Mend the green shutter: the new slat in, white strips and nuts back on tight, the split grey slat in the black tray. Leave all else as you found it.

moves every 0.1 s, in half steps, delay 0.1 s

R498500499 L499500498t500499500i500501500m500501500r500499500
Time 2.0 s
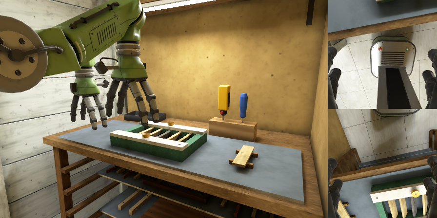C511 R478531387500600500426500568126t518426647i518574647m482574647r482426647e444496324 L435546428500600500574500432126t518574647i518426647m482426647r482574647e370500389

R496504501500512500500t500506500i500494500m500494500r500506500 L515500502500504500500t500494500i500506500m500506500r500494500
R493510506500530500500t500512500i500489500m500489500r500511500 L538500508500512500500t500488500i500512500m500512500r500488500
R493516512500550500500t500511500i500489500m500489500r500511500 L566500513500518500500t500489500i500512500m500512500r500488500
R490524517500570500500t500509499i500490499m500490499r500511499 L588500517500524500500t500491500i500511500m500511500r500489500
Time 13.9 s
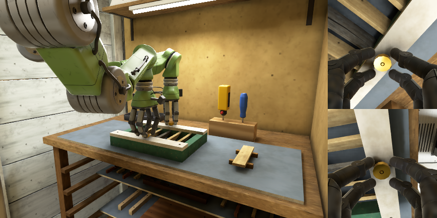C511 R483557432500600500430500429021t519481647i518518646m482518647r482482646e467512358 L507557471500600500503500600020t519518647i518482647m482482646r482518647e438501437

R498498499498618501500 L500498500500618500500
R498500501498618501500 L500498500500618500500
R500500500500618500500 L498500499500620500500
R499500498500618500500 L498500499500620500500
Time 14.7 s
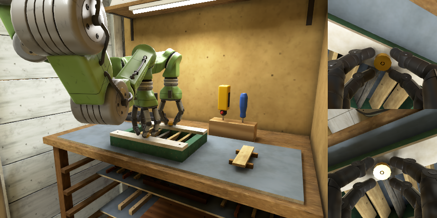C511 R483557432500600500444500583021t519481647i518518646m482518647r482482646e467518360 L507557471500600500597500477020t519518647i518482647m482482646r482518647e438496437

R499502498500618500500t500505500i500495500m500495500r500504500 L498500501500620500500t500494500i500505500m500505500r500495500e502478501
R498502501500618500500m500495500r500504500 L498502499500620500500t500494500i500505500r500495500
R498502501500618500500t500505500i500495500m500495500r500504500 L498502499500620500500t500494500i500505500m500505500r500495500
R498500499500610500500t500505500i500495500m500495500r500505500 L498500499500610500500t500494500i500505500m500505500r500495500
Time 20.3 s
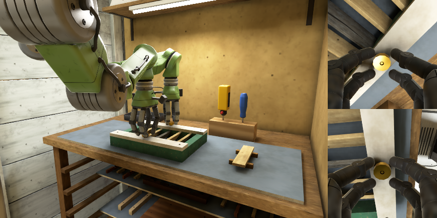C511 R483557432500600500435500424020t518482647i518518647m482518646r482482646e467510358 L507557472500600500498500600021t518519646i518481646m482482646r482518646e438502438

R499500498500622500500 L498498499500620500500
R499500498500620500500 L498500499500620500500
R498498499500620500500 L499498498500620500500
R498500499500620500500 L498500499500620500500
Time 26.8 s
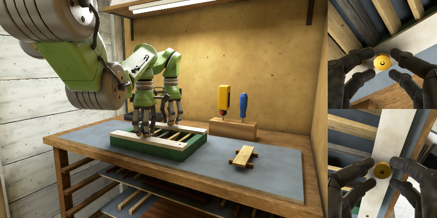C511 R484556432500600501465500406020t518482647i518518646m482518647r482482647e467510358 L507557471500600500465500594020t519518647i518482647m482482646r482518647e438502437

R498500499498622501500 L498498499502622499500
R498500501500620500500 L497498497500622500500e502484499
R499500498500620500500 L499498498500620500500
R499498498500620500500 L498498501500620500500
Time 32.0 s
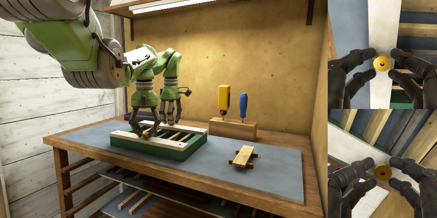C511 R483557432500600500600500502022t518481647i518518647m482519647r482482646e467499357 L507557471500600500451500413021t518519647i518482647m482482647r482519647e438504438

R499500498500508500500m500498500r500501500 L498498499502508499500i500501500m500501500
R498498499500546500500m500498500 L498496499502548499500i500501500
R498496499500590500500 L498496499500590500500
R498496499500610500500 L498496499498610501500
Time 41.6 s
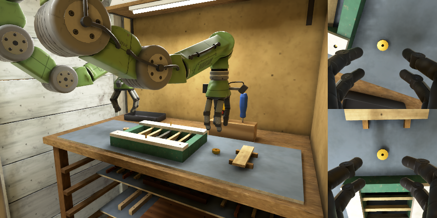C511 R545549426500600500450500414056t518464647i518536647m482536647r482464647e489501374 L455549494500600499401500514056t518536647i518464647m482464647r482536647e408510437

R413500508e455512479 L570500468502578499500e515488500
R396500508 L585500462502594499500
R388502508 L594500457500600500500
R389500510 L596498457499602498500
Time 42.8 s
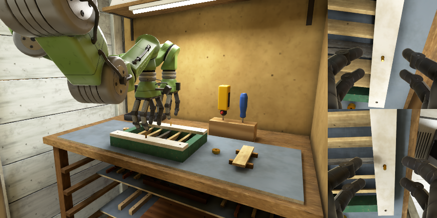C511 R485549431501600500449500414056t518464647i518536647m482536647r482464647e467507359 L506550472499600500547500588056t518536647i518464647m482464647r482536647e438496437

hold
hold
hold
hold
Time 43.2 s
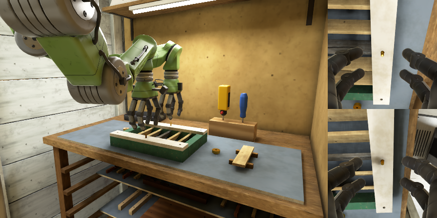C511 R484549432500600500449500414056t518464647i518536647m482536647r482464647e467507359 L507550471499600500551500586056t518536647i518464647m482464647r482536647e438495437

R499518498e500518500 L498518501e501516502
R499538498 L498538501
R498546499501498502500 L498544499
R498540501 L500536500
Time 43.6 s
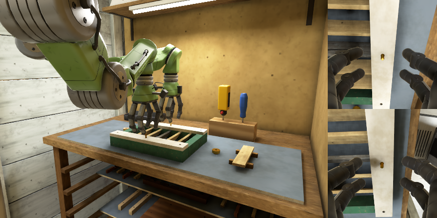C511 R484554432500600499449499414056t518464647i518536647m482536647r482464647e467510359 L507554471499600500550500586056t518536647i518464647m482464647r482536647e438498437

R499534498502500499500 L498534499499500498500
R499524498t500503500i500497500m500497500r500503500 L498524499t500497500i500503500m500503500r500497500
R498514499t500505500i500495500m500495500r500505500 L498512499t500495500i500505500m500505500r500495500
R498506499t500505500i500495500m500495500r500505500 L499504498t500495500m500505500r500495500
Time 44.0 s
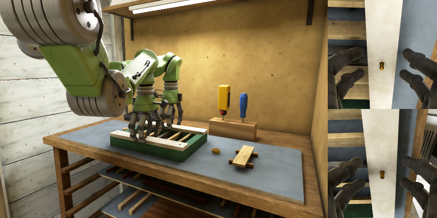C511 R484561432499600500449500414055t518464647i518536647m482535647r482465647e467514358 L507561471500600500550500586055t518536647i518464647m482464647r482536647e438500437

Rt500505500i500495500m500495500r500505500 Lt500494500i500505500m500505500r500495500
Rt500505500i500495500m500495500r500505500 L498500499t500494500i500505500m500505500r500495500
Rt500505500i500495500m500495500r500505500 Lt500494500i500505500m500505500r500495500
Rt500502500i500495500m500498500r500505500 Lt500499500i500505500m500501500r500495500
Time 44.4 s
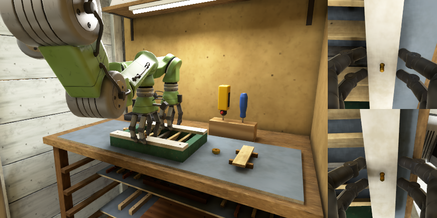C511 R484562432499600500449500414043t518471647i518530647m482530647r482471647e467514358 L507562471500600500551500586043t518529647i518470647m482470647r482530647e438501437

R498496499t500504499i500494499m500494499r500506499 L498498499t500496499i500504499m500505499r500496499
R498488499t500511496i500485495m500484495r500515495 L498490499t500489496i500514496m500515496r500487496
R498476499t500518494i500476491m500475491r500524491 L498478499t500482494i500523492m500524492r500478492
R498462499t500518494i500474491m500474491r500526491 L500466500t500481493i500526491m500526491r500475491
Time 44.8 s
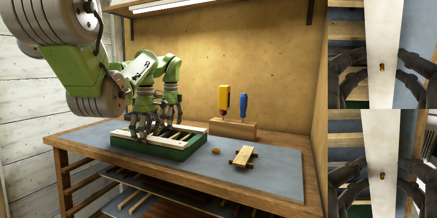C511 R484561432499600500449500414039t518473646i518528646m482528646r482473647e467514358 L507561471500600500550500586039t518527647i518472646m482472647r482527646e438500437

R503452497500502500500r500525491 L496460499t500482494
R525460491500512500500 L486460502500494500500
R552476484500524500500 L472466510500486500500
R576490475498534501500 L449480518500472500500
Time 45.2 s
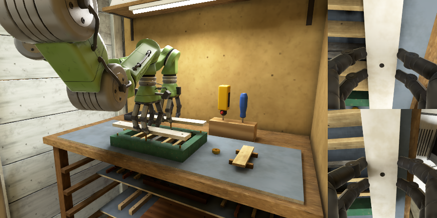C511 R487552431499600501444500417038t518473646i518527646m482527646r482473646e467510358 L505553472501600500548500588038t518526646i518472646m482472646r482526646e437499437

R591496471498542499500 L428492526500460500500
R598498471499546498500 L417500529501454502500
R599500468499546498500 L413500532501452502500
R599500468499546498500 L412502533500452500500
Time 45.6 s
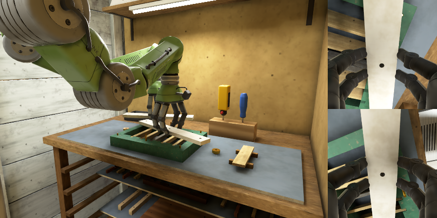C511 R507552425499600501421500438038t518473646i518527646m482527646r482473646e470510359 L490552478501600500520499598038t518526646i518472646m482472646r482526646e427503437

R599500468499546498500 L412502533500452500500
R599500468499546498500 L413500530499452502500
R602500470499548498500 L413500530499452502500
R602500470499548498500 L413502532501450502500
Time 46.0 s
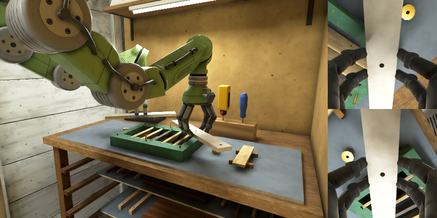C511 R529552418499600501405499468038t518473646i518527646m482527646r482473646e477510363 L472552484501600500485500599038t518526646i518472646m482472646r482526646e416508436

R599500468499546498500 L413502532501450502500
R599500468499546498500 L413500530501452502500
R599498468499546498500 L413500530500452500500
R599498468499546498500 L413500532498452501500
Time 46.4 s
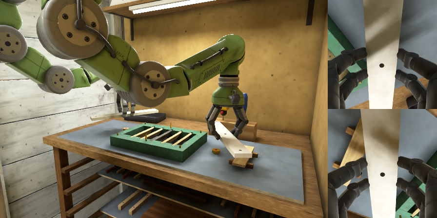C511 R551553411499600501400499503038t518473646i518527646m482527646r482473646e488509368 L453552491501600501450500587038t518526646i518472646m482472646r482526646e407510434

R599498468499546498500 L413502532499452502500
R598498471499546498500 L415502530501454502500
R594498472499544498500 L419500529501456502500
R578498476499536498500 L434500523501464502500
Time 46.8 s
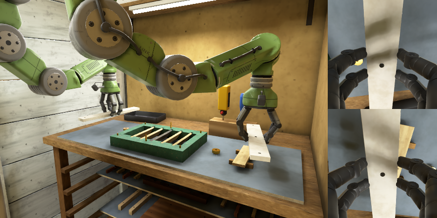C511 R572553405499600500407499536038t518473646i518527646m482527646r482473646e503506370 L435553498501600500424500564038t518526646i518472646m482472646r482526646e400512433

R557498482499526498500 L452500515500474500500
R528498490499514498500 L473498507500486500500
hold
R498496501 L498498499501500502500
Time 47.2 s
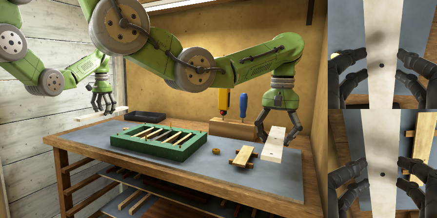C511 R583553401498600500414499551038t518473646i518527646m482527646r482473646e513502371 L427553501501600500414501551038t518526646i518472646m482472646r482526646e397513433

hold
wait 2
R498498499
L498500501
hold
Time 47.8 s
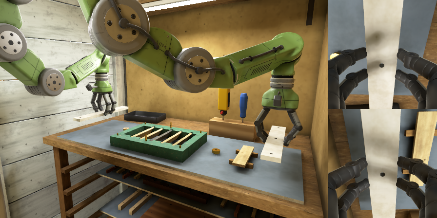C511 R583553402499600500414499551038t518473646i518527646m482527646r482473646e513502371 L427553501500600500414500551038t518526646i518472646m482472646r482526646e397512433

hold
L500498500
hold
hold
R498518499 L498520499
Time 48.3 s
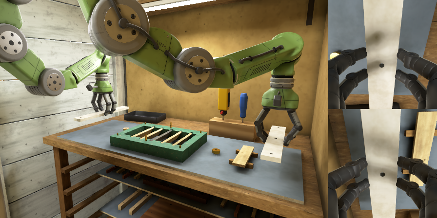C511 R583553402499600500414499551038t518473646i518527646m482527646r482473646e513502371 L427553502500600500414500551038t518526646i518472646m482472646r482526646e398512434

R498540499 L498542499
R498556499 L498556499
R500560500 L498560499
R498550499 L498550499
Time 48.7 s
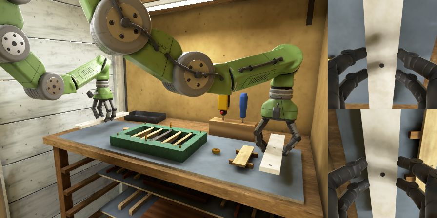C511 R583563402499600500414499551038t518473646i518527646m482527646r482473646e513504371 L427562502500600500414500551038t518526646i518472646m482472646r482526646e397516433

R498534499 L499534498
R498522499 L499522498
R498516499t500513496i500481494m500481494r500519494 L498518499t500487496i500520494m500520494r500482495
R498508499t500505499i500493499m500493499r500507499 L498510499t500496499i500507499m500507499r500494499
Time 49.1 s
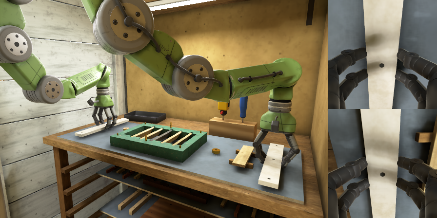C511 R583570402499600500414499551038t518473646i518527646m482527646r482473646e512506371 L427570502500600500414500551038t518526646i518472646m482472646r482526646e397518432

R498502499t500499500i500501500m500501500r500499500 L498504499t500501500i500499500m500499500r500501500
Rt500499500i500501500m500501500r500499500 Lt500501500m500499500r500501500
Rt500498500i500501500m500501500r500498500 Lt500501500i500498500m500498500r500501500
Rt500498500i500502500m500502500r500498500 Lt500502500i500498500m500498500r500502500
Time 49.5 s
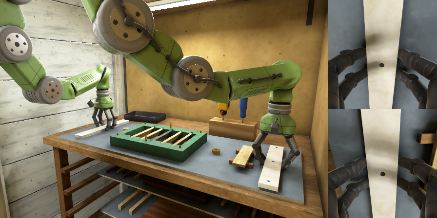C511 R583571402499600500414499551042t518471647i518530647m482530647r482471647e512507371 L427571502500600500414500551042t518528647i518470647m482470647r482529646e397519431

Rt500494500i500505500m500505500r500494500 Lt500506500i500495500m500495500r500505500
Rt500494500i500506500m500506500r500494500 Lt500507500i500494500m500494500r500507500
Li500496500m500496500
L498498499
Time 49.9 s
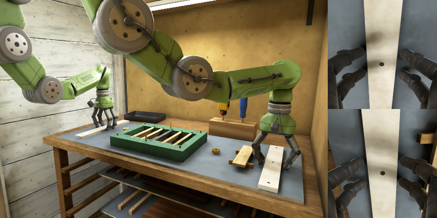C511 R583571402499600500414499551053t518465647i518534647m482534647r482466647e512507371 L427571502500600500414500551053t518534647i518465647m482465647r482534646e397519431

R498482501 L499480498
R498460501r500499500 L503456497t500498500i500502500m500502500r500498500
R496444501 L519438484t500492500i500508500m500508500r500492500
R491440507t500502500i500498500m500498500r500502500 L539430468t500488500i500512500m500512500r500488500
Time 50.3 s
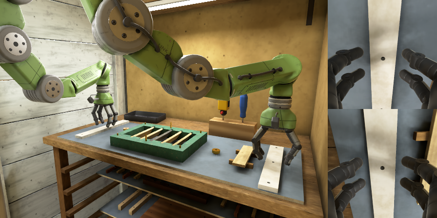C511 R583566402499600500414499551055t518464647i518536647m482536647r482465647e512506371 L428565501500600500414500551053t518535647i518465647m482465647r482535646e397518432

R480446524500500500500i500496500m500496500r500504500 L558434455t500488500i500512500m500512500r500488500
R467458546t500508499i500488498m500488498r500512498 L570442447501500502500t500488500i500512500m500512500r500488500
R455474562500500500500t500501500i500499500m500499500r500501500e494498514 L579462441502500506500t500496499i500506499m500506499r500495499e524474489
R451484570t500501500i500501500m500501500r500499500e479498529 L584484437504500507500t500499500i500501500m500501500r500499500e528478490
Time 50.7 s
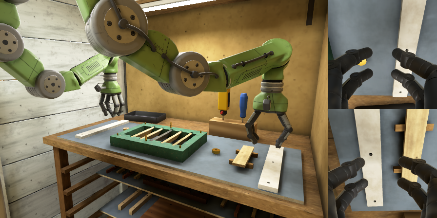C511 R578556409500600500414500551043t518469646i518529646m482529646r482471646e510504373 L441552491499600502414498551024t518520647i518479647m482479647r482521647e400514430

R456492560 L588500434505500509500t500499500i500501500m500501500r500499500
R469496544500500500500 L588504436505500509500t500492498i500510497m500510497r500490497
R482496524 L590506434505500509500t500499500i500501500m500501500r500499500
L590506434505500509500t500499500i500502500m500503500r500498500
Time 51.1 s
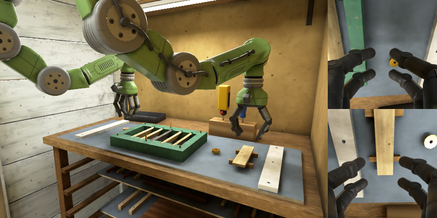C511 R570554421500600500414500551047t518468646i518532646m482532646r482468646e507504378 L460552478491599505414489551015t518515645i518485645m482485645r482516645e407511428

L590506434505500509500t500494498i500509497m500509497r500491497
L587504432506500507500t500499500i500501500m500501500r500499500
L588504434506500507500t500502501i500498501m500497501r500502501
L586504437504500507500
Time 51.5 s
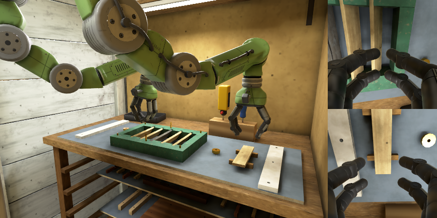C511 R570554421500600500414500551047t518468646i518532646m482532646r482468646e506504378 L480553463484598510415481550009t518513645i518488645m482488645r482512644e419509427

L586504437504500507500
L582504438504500507500
L570504447504500507500
L553502460504500505500
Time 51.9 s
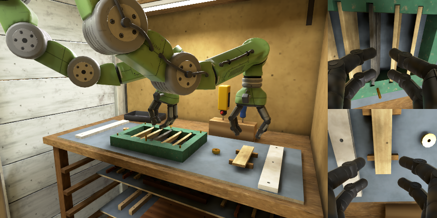C511 R570554421500600500414500551047t518468646i518532646m482532646r482468646e506504378 L498555450476596514417472549017t518517646i518484646m482483646r482516646e436504425

L527500478
hold
L496498501
hold
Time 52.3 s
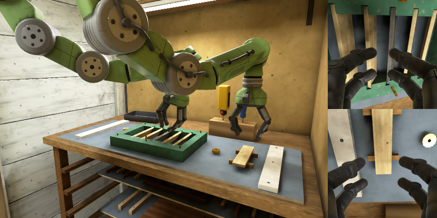C511 R570554421500600500414500551047t518468646i518532646m482532646r482468646e506504378 L504555446474595515418470548017t518517646i518484646m482483646r482516646e444500423

hold
hold
R498516499e502516501 L491512505e494518502
R498532499 L482526511500502500500
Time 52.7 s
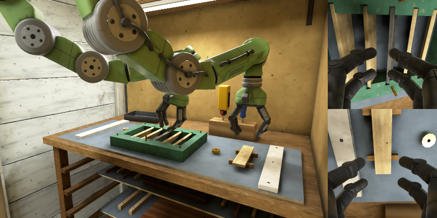C511 R570554421500600500414500551047t518468646i518532646m482532646r482468646e506504378 L504555446475596515417471548017t518517646i518484646m482483646r482516646e444500423

R496542501 L475534515
R497542503 L475532515
R496538501 L478530512
R498526499 L484522509
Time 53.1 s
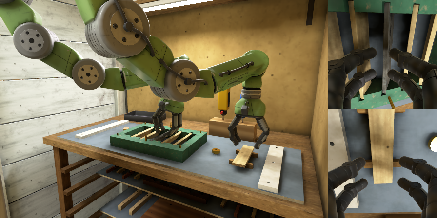C511 R570564421500600500414500551047t518468646i518532646m482532646r482468646e506508378 L500563449475596515418471549017t518517646i518484646m482483646r482516646e440506424

R497522497 L485518506
R496518499t500502500i500498500m500498500r500502500 L485518504t500498500i500502500m500502500r500499500
R498510501t500505500i500495500m500495500r500505500 L488514503500500500500t500495500i500504500m500503500r500496500
R498504501 L496506501m500503501
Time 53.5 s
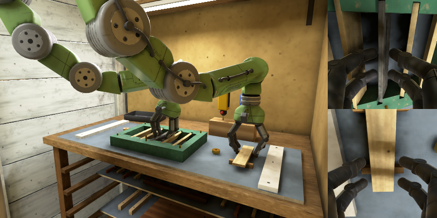C511 R570569421500600500414500551046t518469646i518531646m482531646r482469646e505509378 L497566451475596515418471549014t518516646i518486646m482486646r482516646e438508424

Rt500505500i500496500m500496500r500505500 Lt500495500i500504500m500503500r500496500
R498498499t500504500i500496500m500496500r500504500 Lt500495500i500504500m500504500r500496500
Rt500504500i500496500m500496500r500504500 Lt500501500i500504500m500504500r500496500
Rt500504500i500496500m500496500r500504500 Lt500499499i500501500m500500501r500501500
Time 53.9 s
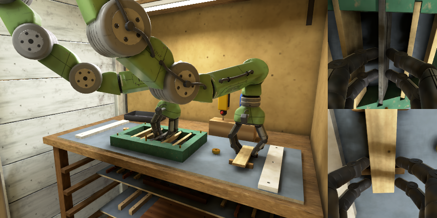C511 R570569421500600500414500551035t518475646i518526646m482526646r482475646e505509378 L497567451475596515418471549007t518511647i518489647m482489647r482512646e437509424

Rt500499500i500501500m500501500r500504500 Lt500494497i500506497m500506497r500495497
Rt500503499i500496499m500496499r500504499 Lt500489496i500512495m500512494r500488495
Rt500507498i500489497m500489497r500510497 Lt500487495i500516492m500516492r500484493
Rt500512497i500482495m500482495r500516495 Li500515493
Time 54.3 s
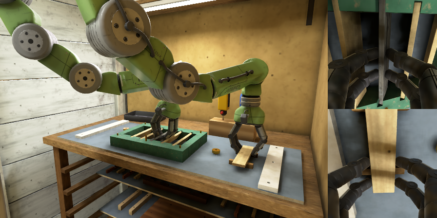C511 R570569421500600500414500551032t518477646i518525646m482525646r482477646e505509378 L497567451475596515418471549004t518510646i518490646m482490646r482510645e437508424

R498496501m500483495r500516495 Lt500489495
Rt500511496
hold
hold
R498490499 L503488497
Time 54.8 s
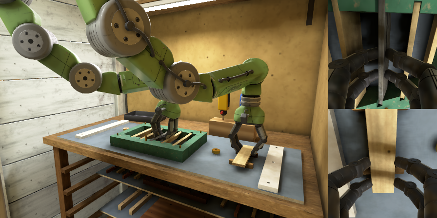C511 R570569421500600500414500551031t518477646i518524646m482524646r482477646e505509378 L497567451475596515418471549004t518510646i518490646m482490646r482510645e437508424

R496482499 L510476493
R496476499 L514470490
R498474499 L513470488
R498468501 L513472488
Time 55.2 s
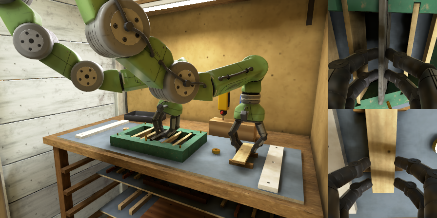C511 R570566421500600500414500551031t518477646i518524646m482524646r482477646e505509378 L499563450475596515418471549004t518510646i518490646m482491646r482510645e439507424

R498464501 L512474490
R498466501 L510470493
R498474499 L509470493
R498484499 L503480495
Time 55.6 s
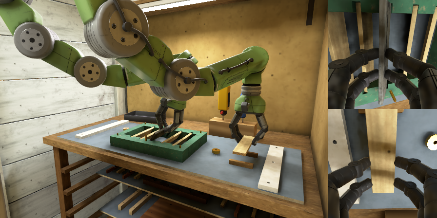C511 R570560421500600500414500551031t518477646i518524646m482524646r482477646e506507378 L502557448475596515418471549003t518510646i518491646m482491646r482510645e442503423

hold
hold
hold
hold
hold
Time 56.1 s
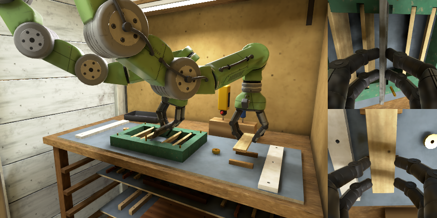C511 R570558421500600500414500551031t518477646i518524646m482524646r482477646e506507378 L503555447475596515418471549003t518510646i518491646m482491645r482510646e443502423

L496498501
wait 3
R483484505 L498472499
R465472510 L494448502500502500500
R447460517 L483438521499512498500
